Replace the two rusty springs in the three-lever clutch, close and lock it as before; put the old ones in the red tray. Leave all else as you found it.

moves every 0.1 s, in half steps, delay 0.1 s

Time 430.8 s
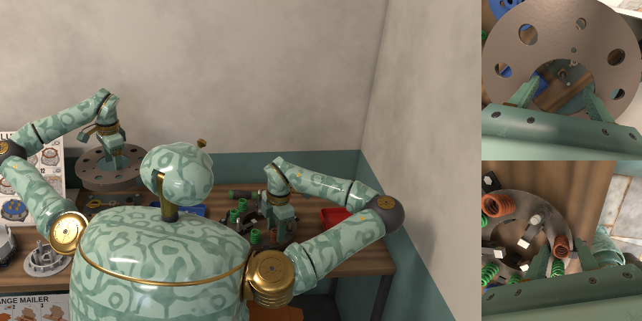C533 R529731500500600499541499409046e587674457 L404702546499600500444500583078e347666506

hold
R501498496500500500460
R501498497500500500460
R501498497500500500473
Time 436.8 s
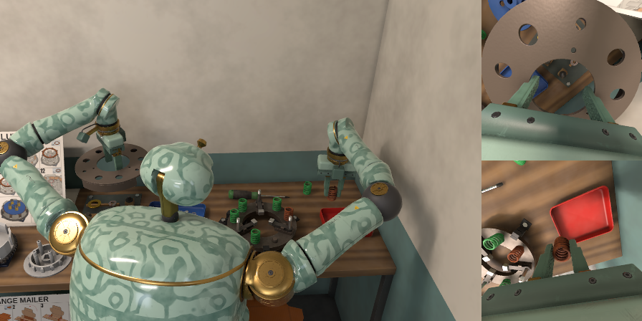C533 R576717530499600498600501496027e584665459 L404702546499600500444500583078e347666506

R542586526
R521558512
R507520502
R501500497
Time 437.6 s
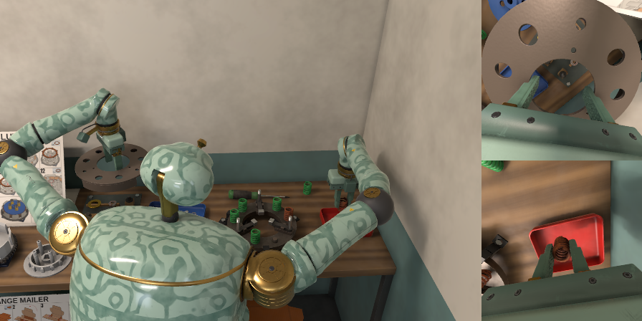C533 R586733537500600500600500507027e583673465 L404702546499600500444500583078e347666506

hold
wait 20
R499520492501500502500
R499540490
R499548492
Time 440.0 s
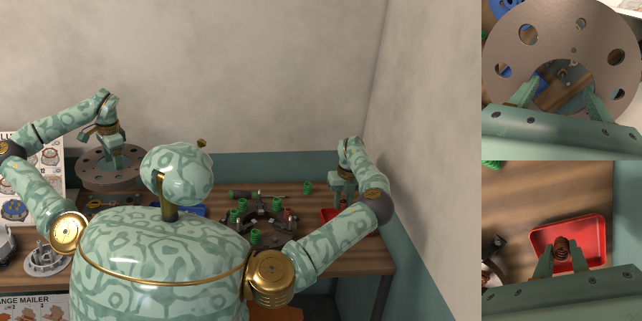C533 R586737536499600499600501507027e584675464 L404702546499600500444500583078e347666506

R499540496
R499522496500500500500
hold
hold
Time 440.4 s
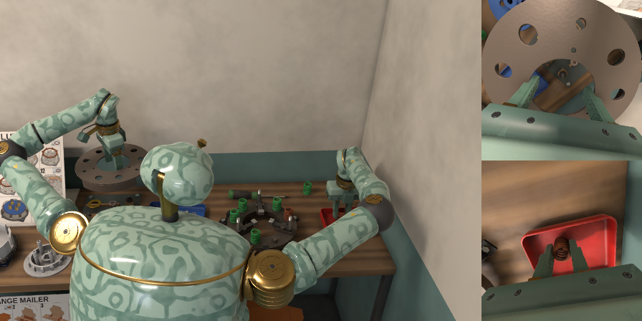C533 R585743536499600499600501507027e584678464 L404702546499600500444500583078e347666506

hold
hold
R501496497
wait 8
R499500498
R499502498
R499504498
R501506497
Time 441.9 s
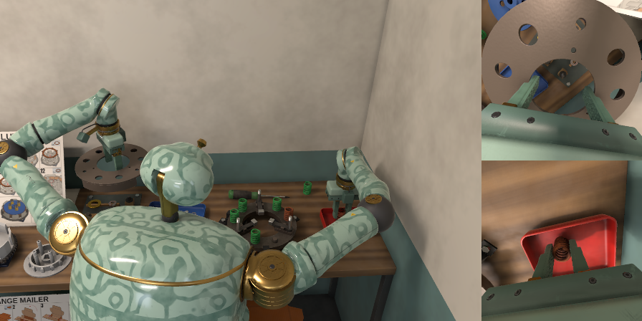C533 R585743536499600499600501507027e584678464 L404702546499600500444500583078e347666506

R501498497 L501498497
L501498497
hold
hold
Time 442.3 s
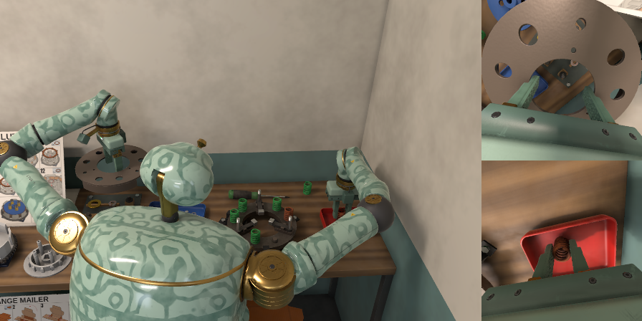C533 R586743536499600499600501507027e584678464 L404704546499600499444500583078e347667506

hold
hold
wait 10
R499498496500500500513
hold
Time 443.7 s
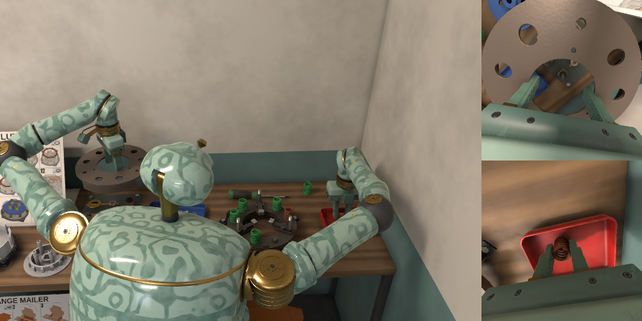C533 R586743536499600499600501507027e584678464 L404703546499600500444500583078e347667506

hold
R501498497
R501494497
R501466497
R501432496500500500504
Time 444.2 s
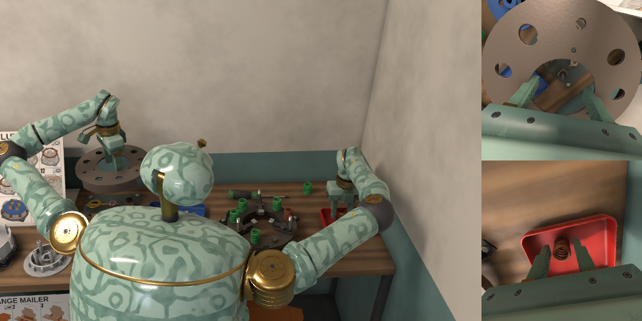C533 R586743536499600499600501507040e584678464 L404703546499600500444500583078e347667506

R499402496
R494390496
R472400490500496500500
R444418483500494500500
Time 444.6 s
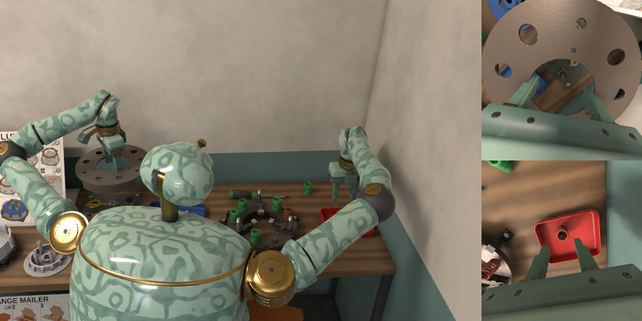C533 R585723535499600499600501507044e583670463 L404703546499600500444500583078e347667506

R414450475500490500500
R394480472500488500500
R385498470500488500500
R383500469500488500500
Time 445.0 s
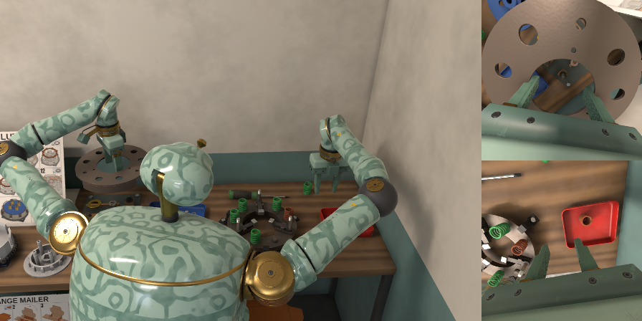C533 R566714531500600499599500515044e582663461 L404703546499600499444500583078e347667506

R383498469499486503500
R389498469499486503500
R426500478
R469500489
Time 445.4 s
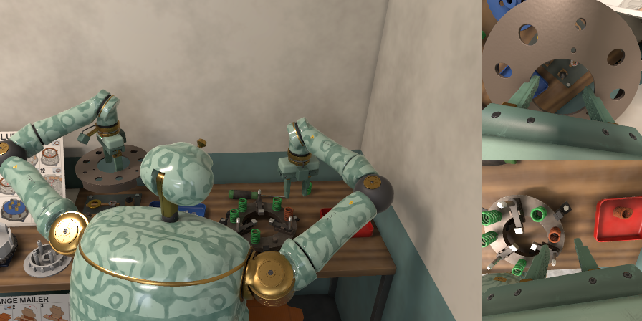C533 R543714525500600499597500524044e580662463 L404703546499600500444500583078e347667506

hold
hold
hold
hold
hold
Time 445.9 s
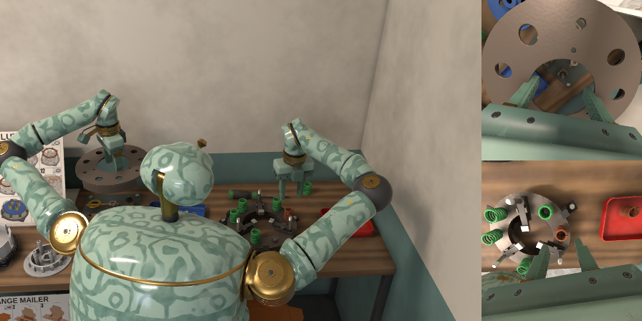C533 R541714525499600499597501524044e579662464 L404703546499600500444500583078e347667506

R499500498
hold
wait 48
R501504496
R499532496
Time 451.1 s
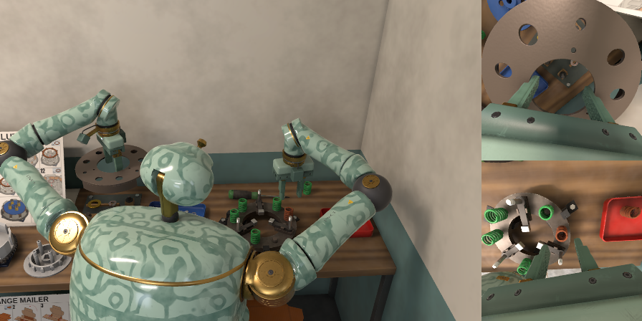C533 R541714525499600499597501524044e579662464 L404703546499600500444500583078e347667506

R499562498500498500500
R502566499
R501552497
R501540496
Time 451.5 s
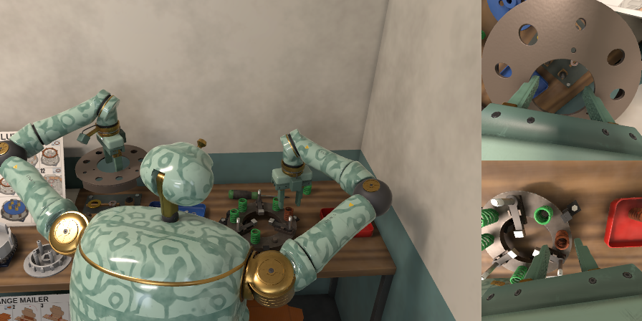C533 R541724525500600498597501524044e581667465 L404703546499600500444500583078e347667506

R499536496
R499522498
R499508498
hold
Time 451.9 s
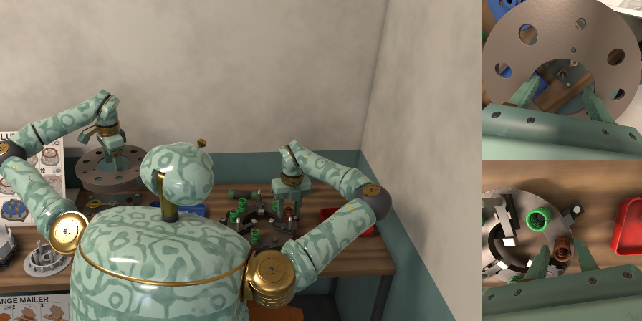C533 R541732525499600499597501524044e582671466 L404703546499600500444500583078e347667506

hold
R501498497500500500460
R501498497500500500460
R501498497500500500464
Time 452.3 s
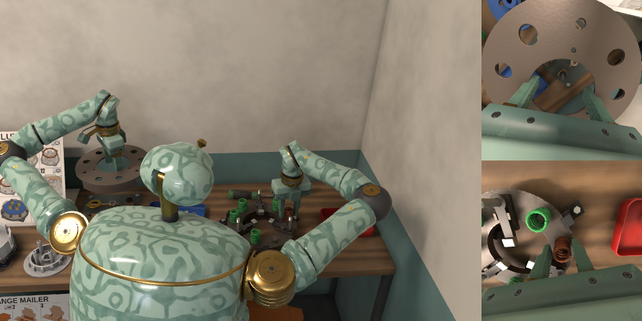C533 R541732525500600499597501524027e582671466 L404703546499600500444500583078e347667506

hold
R501496497
R499486496
R499472496
R499450498
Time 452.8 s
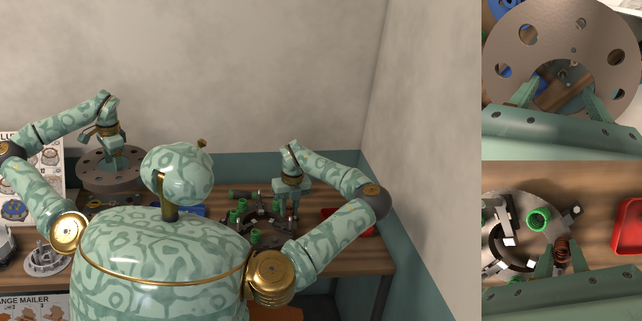C533 R541730525500600499597501524027e581670465 L404703546499600500444500583078e347667506

R501432497
R501422497
R501428497
R499454496
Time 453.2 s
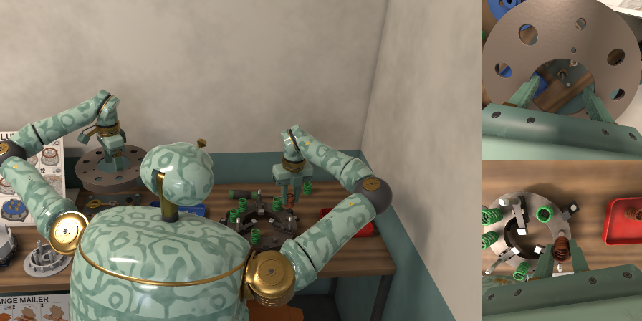C533 R541717525499600499597501525027e580665464 L404703546499600500444500583078e347667506

R501482497
hold
hold
R499498496
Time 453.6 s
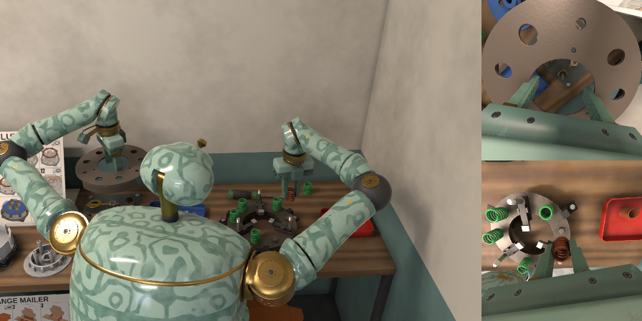C533 R541713525499600498597501524027e579662464 L404703546499600500444500583078e347667506

hold
hold
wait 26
R547498497500506500500
R594500497500512500500
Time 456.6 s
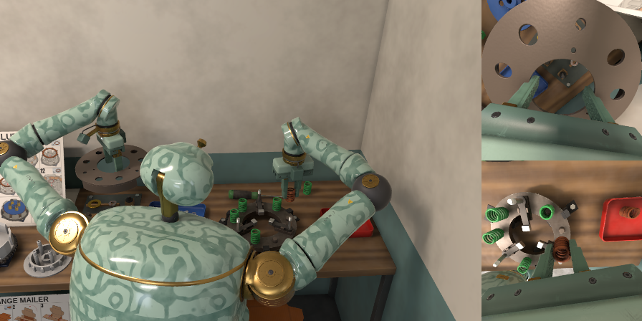C533 R541713525499600498597501524027e579662464 L404703546499600500444500583078e347667506

R616500496502516499500
R614500496502516499500
R611504497500516500500
R606516497499514498500
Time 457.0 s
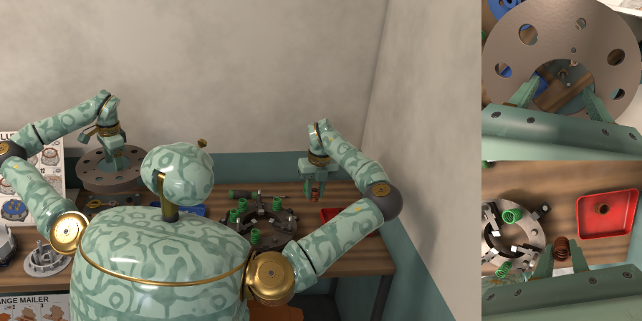C533 R562714525499600499599501515027e584664457 L404703546499600500444500583078e347667506

R591540495499510498500
R572562495e513526487
R552578498
R539578498
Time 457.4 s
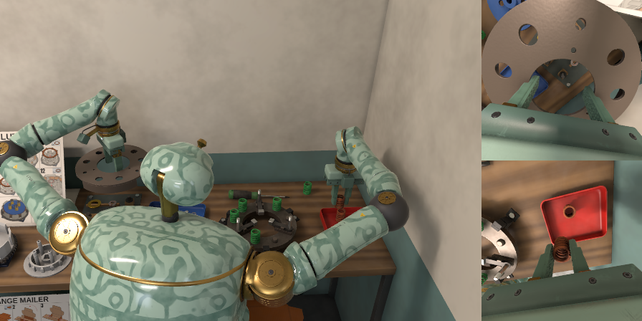C533 R581722525499600498600501507027e588668454 L404703546499600500444500583078e347667506

R520550496
R507516496
hold
hold
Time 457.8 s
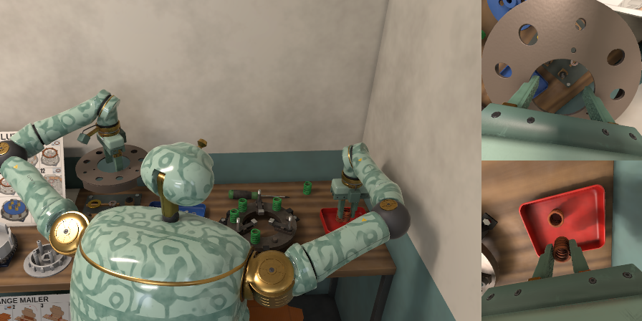C533 R586733525499600498600501507027e589673453 L404703546499600500444500583078e347667506

hold
hold
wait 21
R499516498502502499500
R499534498
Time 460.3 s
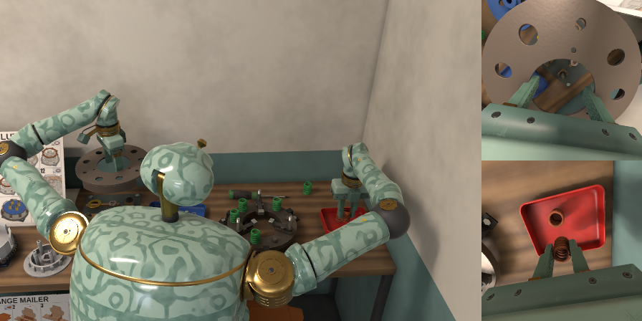C533 R586733525499600498600501507027e589674453 L404703546499600500444500583078e347667506

R501540497
R501534497
R499522498
R499512498
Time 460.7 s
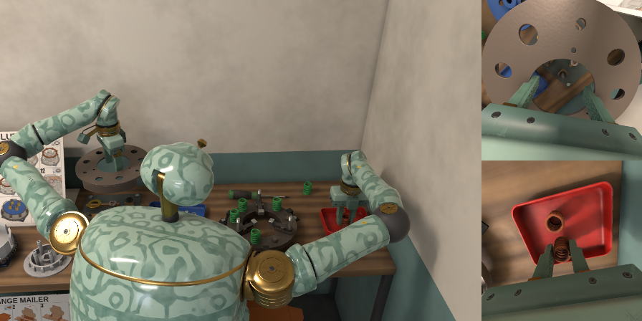C533 R586741525500600499600500507027e590677453 L404703546499600500444500583078e347667506

R499504498
R501504496
hold
R501500497
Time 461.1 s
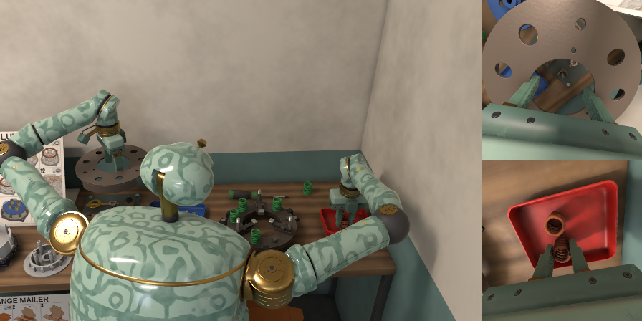C533 R586743525500600499600500507027e590678453 L404703546499600500444500583078e347667506

hold
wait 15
R499500498500500500513
hold
hold
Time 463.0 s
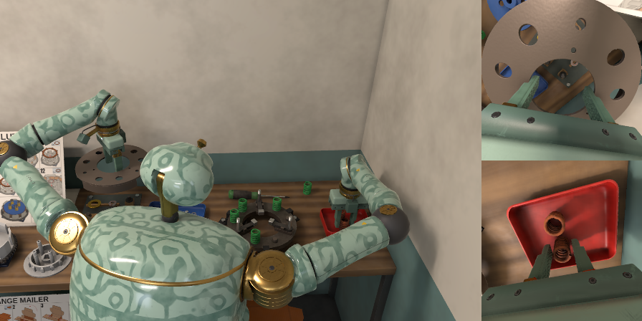C533 R586743525500600499600501507040e590678454 L404703546499600500444500583078e347667506

hold
R501488497
R501456496
R501420496500500500504
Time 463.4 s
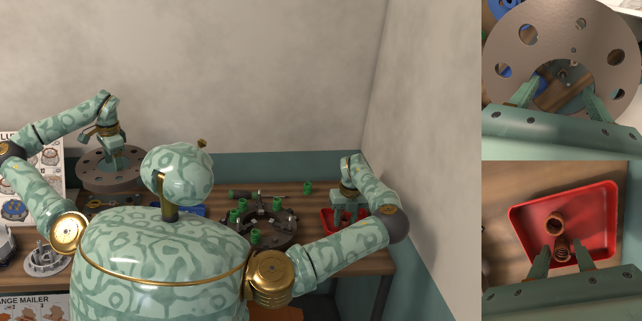C533 R586742525500600499600501507040e590678454 L404703546499600500444500583078e347667506

R499394496
R488388496
R456404489
R424428479500498500500
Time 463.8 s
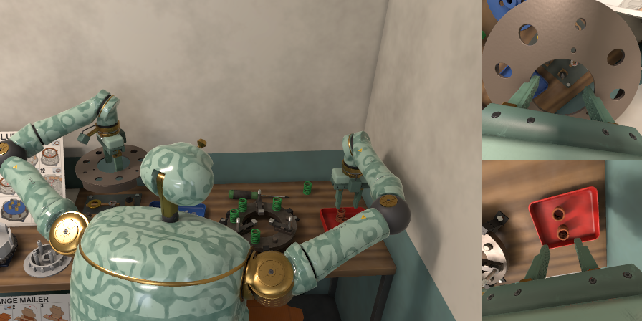C533 R582719524499600499600501507044e588667452 L404703546499600500444500583078e347667506

R396462471
R383486469500498500500
R378500468
R376500467499498503500
